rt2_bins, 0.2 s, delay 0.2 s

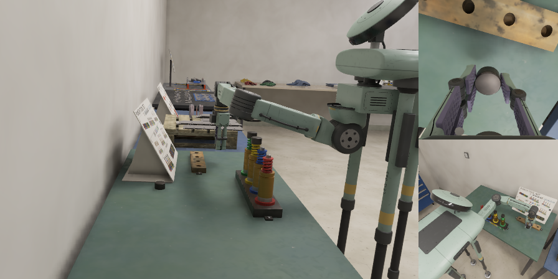R 616 -389 86, 1 0 -100, 26 -97 1, 36. Base. Camera 806 1280 485, -9 -97 -22, -100 8 5

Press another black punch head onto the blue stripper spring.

0 120 165 153 128 128 128 255 128 128 128
